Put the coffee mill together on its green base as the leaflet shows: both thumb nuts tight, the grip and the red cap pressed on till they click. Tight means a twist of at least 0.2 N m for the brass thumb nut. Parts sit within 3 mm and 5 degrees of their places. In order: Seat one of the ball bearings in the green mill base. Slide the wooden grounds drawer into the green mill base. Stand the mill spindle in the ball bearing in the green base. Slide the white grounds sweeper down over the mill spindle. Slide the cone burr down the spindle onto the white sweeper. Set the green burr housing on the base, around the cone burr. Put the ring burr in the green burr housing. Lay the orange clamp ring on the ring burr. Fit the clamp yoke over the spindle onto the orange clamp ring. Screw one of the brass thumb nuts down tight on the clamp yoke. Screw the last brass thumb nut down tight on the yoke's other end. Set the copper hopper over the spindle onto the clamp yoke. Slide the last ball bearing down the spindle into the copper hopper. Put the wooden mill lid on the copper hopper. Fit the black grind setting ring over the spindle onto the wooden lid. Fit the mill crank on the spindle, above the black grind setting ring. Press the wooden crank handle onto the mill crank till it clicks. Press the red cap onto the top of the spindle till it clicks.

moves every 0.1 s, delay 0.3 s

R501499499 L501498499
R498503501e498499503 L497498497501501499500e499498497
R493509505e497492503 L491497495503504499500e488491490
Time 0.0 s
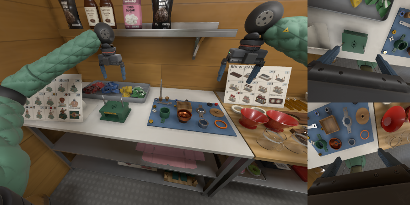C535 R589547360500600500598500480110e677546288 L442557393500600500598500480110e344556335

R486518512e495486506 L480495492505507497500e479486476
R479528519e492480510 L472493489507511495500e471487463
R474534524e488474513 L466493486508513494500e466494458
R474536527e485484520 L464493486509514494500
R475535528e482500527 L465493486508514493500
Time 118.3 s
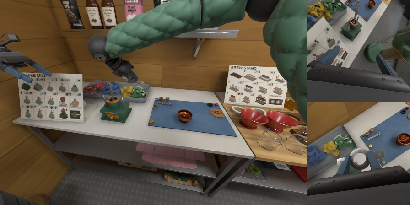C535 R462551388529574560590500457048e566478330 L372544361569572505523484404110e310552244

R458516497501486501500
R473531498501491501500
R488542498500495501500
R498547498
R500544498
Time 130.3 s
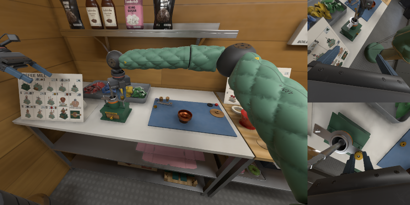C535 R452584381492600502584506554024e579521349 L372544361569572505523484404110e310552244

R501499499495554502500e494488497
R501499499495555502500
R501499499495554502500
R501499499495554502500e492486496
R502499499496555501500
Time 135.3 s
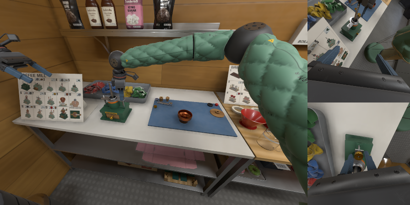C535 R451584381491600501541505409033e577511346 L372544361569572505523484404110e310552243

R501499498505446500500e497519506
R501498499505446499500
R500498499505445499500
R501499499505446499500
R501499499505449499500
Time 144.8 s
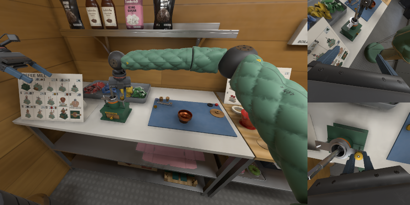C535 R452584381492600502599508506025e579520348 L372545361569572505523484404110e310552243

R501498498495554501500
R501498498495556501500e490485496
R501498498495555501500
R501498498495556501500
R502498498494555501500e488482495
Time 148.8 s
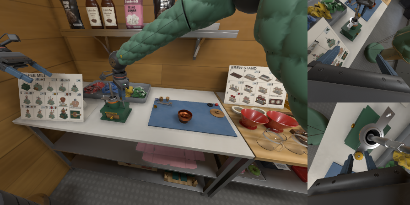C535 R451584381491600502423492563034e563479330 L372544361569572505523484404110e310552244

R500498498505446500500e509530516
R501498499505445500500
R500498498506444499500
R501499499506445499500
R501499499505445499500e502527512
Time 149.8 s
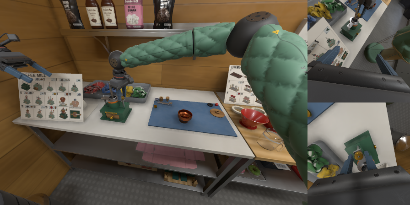C535 R452584381490600501489500401034e577506344 L372544361569572505523484404110e310552244

R500498498505445499500
R501499499506446499500
R501499499505445499500e497519506
R501498499505446499500
R501498498505444499500
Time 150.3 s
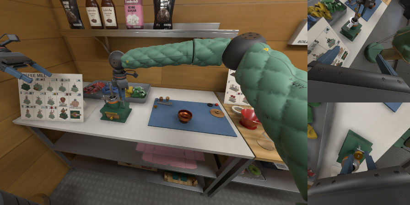C535 R451584381491600501572507431034e579517347 L372545361569572505523484404110e310552243

R501499499505446500500
R501499499505445499500e496516504
R501499499505448499500
R500498498504465499500
hold
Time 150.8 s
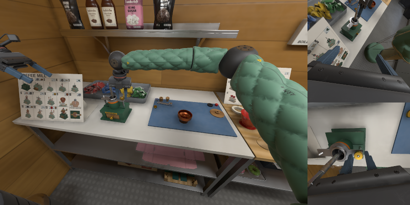C535 R452584381490600501597509525034e580525349 L372545361569572505523484404110e310552243

R500498499500498500500
R501499499500500500479
hold
R501498499
hold
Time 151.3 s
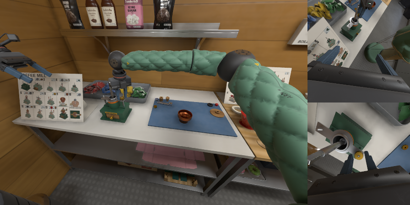C535 R451584381491600501579506561034e580526350 L372544361569572505523484404110e310552243

R501498499500503501500
R501498499498520501500
R501498499496539501500
R500498499495549501500e493492499
R501498499495553502500
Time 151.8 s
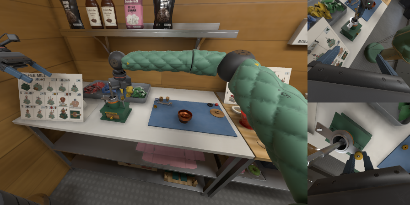C535 R452584381491600502582506558024e580525349 L372544361569572505523484404110e310552243

R501498499496552502500
R501498499495553502500e494489498
R501498499495552502500
R501498499496553501500
R501498499496552500500
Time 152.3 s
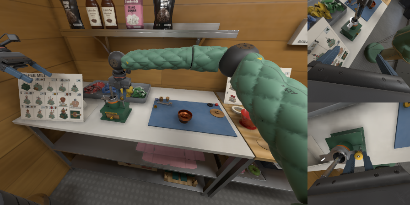C535 R451584381491600501595509470024e579519348 L372545361569572505523484404110e310552243

R501498498495553501500e490485496
R501498498495552501500
R502498498495552501500
R502498498495552500500
R502498498495553500500e487481494
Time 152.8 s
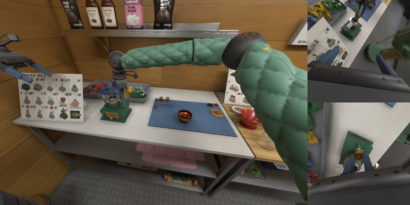C535 R451584381490599501528504404024e577509345 L372544361569572505523484404110e310552243

R501498498495553501500
R501498498494554501500
R501498498494554501500
R500498498495553501500e483480492
R500498499495553501500
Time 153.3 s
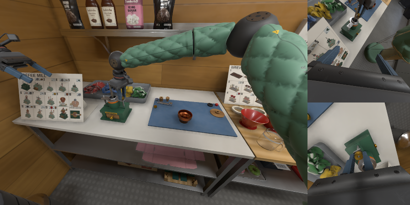C535 R452584381490600502438495422025e574499341 L372544361569572505523484404110e310552243

R501498498495551501500
R501498499497535501500
hold
hold
hold
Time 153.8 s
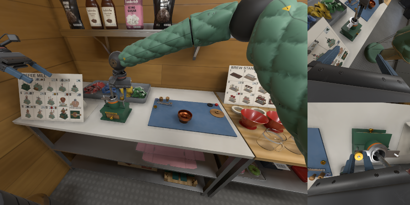C535 R452584381491600502400491503024e568487336 L372545361569572505523484404110e310552244

R501498499498515501500
R501498499497527501500
R501498499498521501500
hold
hold
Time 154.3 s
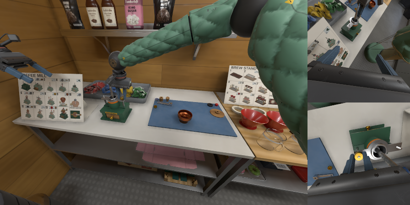C535 R451584381491600501403491520025e567485334 L372545361569572505523484404110e310552244

hold
R501498499501501500515
R501498499501501500509
hold
hold
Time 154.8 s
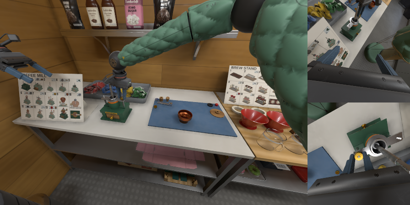C535 R452584381491600501406491533024e566484334 L372545361569572505523484404110e310552244

R501495498
R502490498
R506484500500498500500e499499499
R513481503500494500500
R521485506500490499500
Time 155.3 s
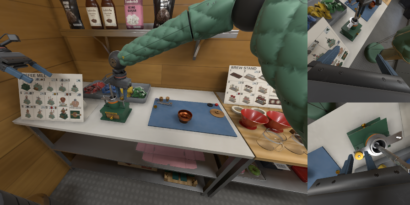C535 R452582381491600502406491533033e567483333 L372545361569572505523484404110e310552243

R530494509500486499500
R534506512500483498500
R536515513500482498500
R535521512500482498504
R535524512500482498500
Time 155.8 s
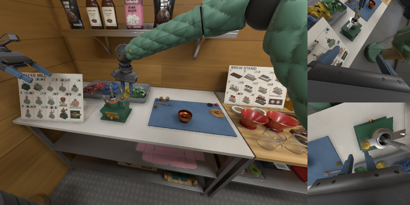C535 R464578386492600500401492513033e578485333 L372544361569572505523484404110e310552244

R536526512501482498500
R535525512501483498500
R536525512501482498500
R535525512501482498500e516523507
R535526512501483498500e515522506
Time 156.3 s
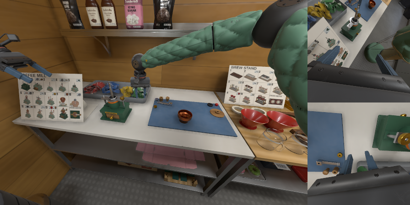C535 R482592393496600499402496480037e591496337 L371544361569572505523484404110e309552243

R534525512501483499500e515523505
R529521510501485499500
R521514507501490499500
R512507504501494499500
R506502501
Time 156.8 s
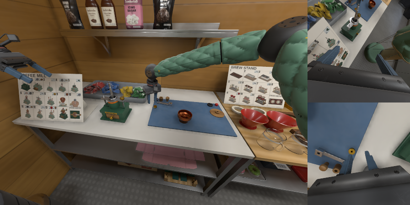C535 R500605400499600499413499450037e602506338 L371544361569572505523484404110e309552243

R503500500
R501499499500500500500
hold
hold
R501503499
R500508500
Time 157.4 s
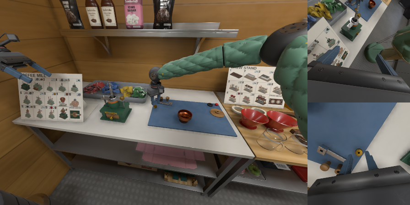C535 R503608402500600500416500445037e604508339 L371544361569572505523484404110e309552243

R500514500
R500517500
R500513500
R501506499
R501501499
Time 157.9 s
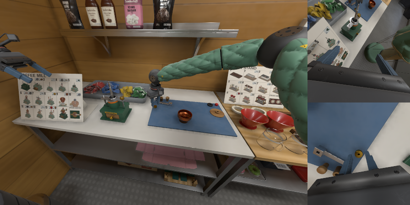C535 R503614402500600500416500445037e603511340 L371544361569572505523484404110e309552243

hold
R500499499500500500475
hold
hold
hold
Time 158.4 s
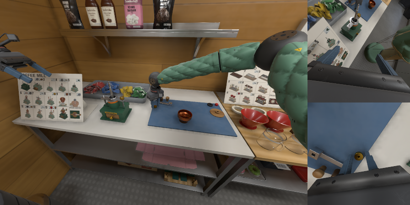C535 R502616402500600500416500445037e603512341 L371544361569572505523484404110e309552243

hold
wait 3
R501492499
R501484499
R501474499
R499467498500499500500
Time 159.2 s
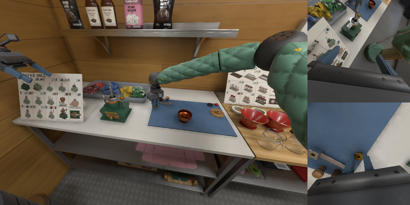C535 R502616402500600500416500445024e603512340 L371544361569572505523484404110e309552243

R493462497500497500500e493486497
R486463496500493500500e487488500
R474463495500489500500e479490503
R465465493500485500500e473494506
R461466492500483500500e470495506
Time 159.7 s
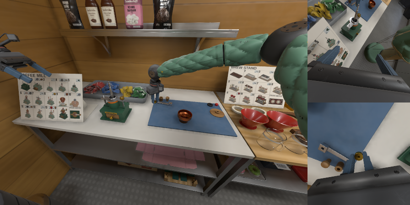C535 R500601402500600500418500443024e602504338 L371544361569572505523484404110e309552243

R461465492500483501500
R460464491500483501500
R460464491500482500500
R460465491500482500500
R460465491500483500500
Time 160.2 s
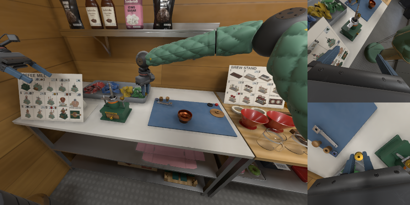C535 R482583398500600500437500422024e589499339 L371545361569572505523484404110e310552243

R461465492500483500500
R461465492500483500500e460496502
R461465492500483501500e459496501
R460465491500483501500
R459469491501482500500
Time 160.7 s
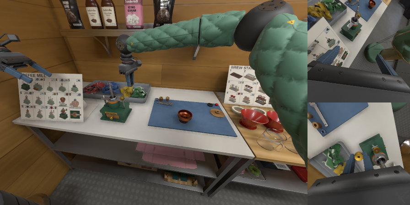C535 R460565394500600499466499406024e573495339 L371545361569572505523484404110e310552243

R460477491501483500500
R461492491500483500500
R463509492500483500500
R470527494500486500500
R476538494500489501500
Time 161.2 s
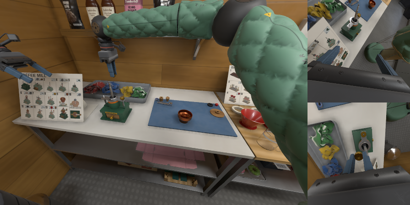C535 R436551389500600499501499400023e553494339 L372544361569572505523484404110e310552244

R482544495500492501500
R485544495501494501500e479527508
R490533497501496500500e482521505
R494520497500497500500e485516503
R497511498
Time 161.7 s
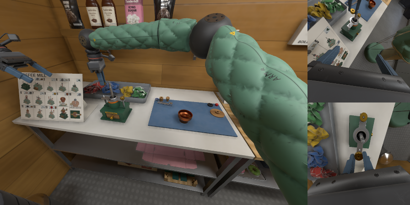C535 R424569387500600499519499402023e543506343 L372544361569572505523484404110e310552244

R499506498
R501502499
R501501499
R501500499
hold
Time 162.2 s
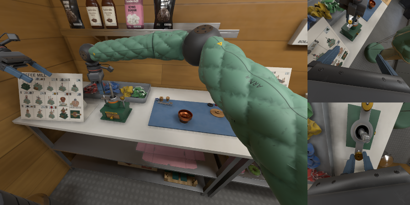C535 R421578386500600499523499403023e541509343 L372544361569572505523484404110e310552244

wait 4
R501498498
hold
hold
hold
R502500499
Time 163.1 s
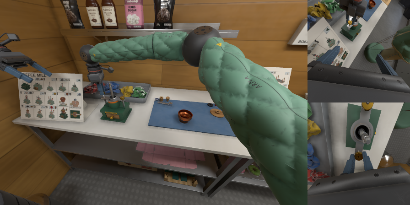C535 R421579386500600499523499403023e541509344 L372544361569572505523484404110e310552244

R502503499501499500500
R501507499
R501509499
R501508498
R501504499
R501501499
